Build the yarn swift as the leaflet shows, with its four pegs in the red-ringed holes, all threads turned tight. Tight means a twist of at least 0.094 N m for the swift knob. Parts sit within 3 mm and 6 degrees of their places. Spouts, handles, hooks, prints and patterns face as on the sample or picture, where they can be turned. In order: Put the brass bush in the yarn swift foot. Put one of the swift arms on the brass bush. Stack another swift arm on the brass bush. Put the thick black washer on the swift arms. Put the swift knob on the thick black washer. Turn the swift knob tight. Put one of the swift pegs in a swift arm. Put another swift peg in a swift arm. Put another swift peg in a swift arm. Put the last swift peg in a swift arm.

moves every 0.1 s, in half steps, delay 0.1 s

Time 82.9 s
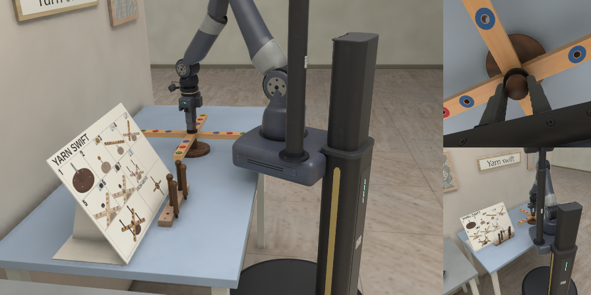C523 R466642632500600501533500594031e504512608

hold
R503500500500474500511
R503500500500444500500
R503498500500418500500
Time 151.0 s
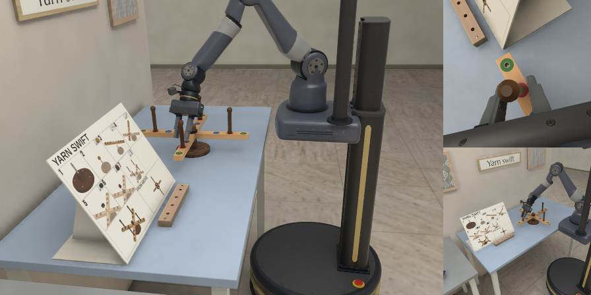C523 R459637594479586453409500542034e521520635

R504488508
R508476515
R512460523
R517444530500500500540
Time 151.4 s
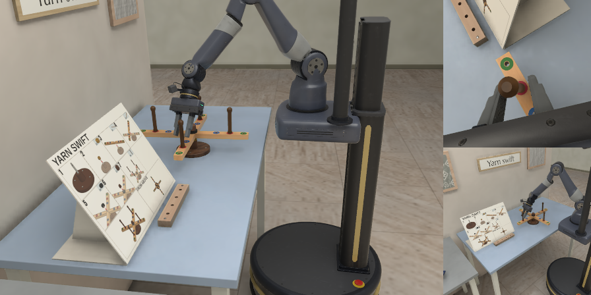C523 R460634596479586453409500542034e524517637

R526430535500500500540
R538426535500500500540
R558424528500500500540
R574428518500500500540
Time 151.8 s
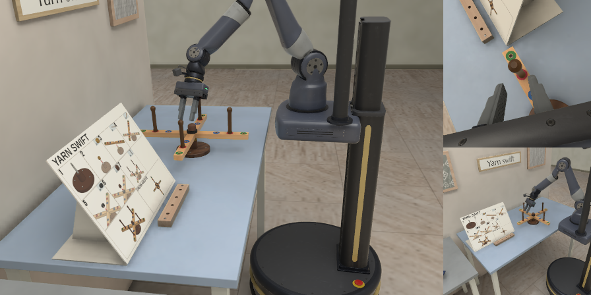C523 R465621603478586453409500542034e534509641

R576438509500500500540
R570448507500500500537
R550462506
R530474505
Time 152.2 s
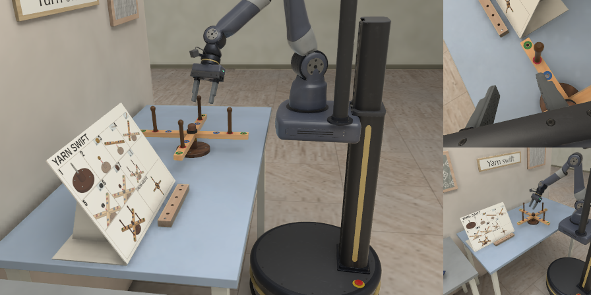C523 R480607605478586453409500543061e555501645

R513488503
R504496501
hold
hold
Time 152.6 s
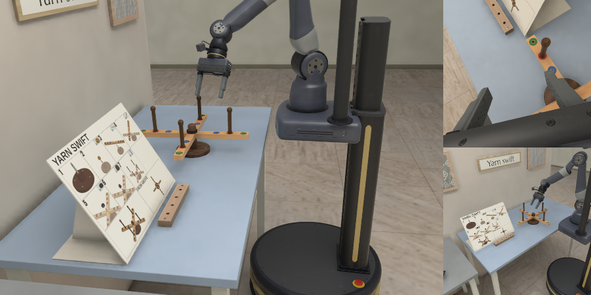C523 R484604606478586453409500542080e560499646

hold
hold
hold
hold
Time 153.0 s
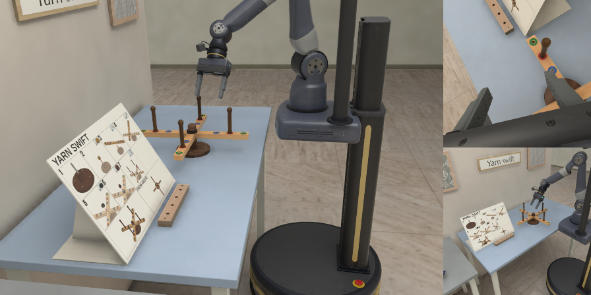C523 R484604606478586453409500542080e560499646

hold
hold
hold
hold
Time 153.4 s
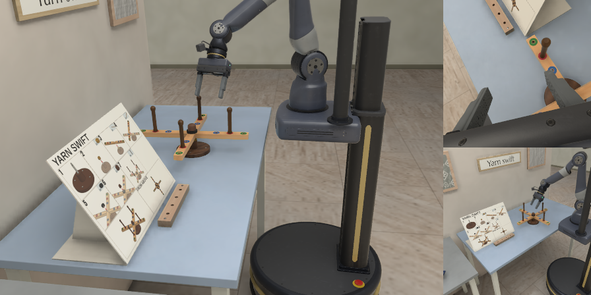C523 R484604606478586453409500542080e560499646

done
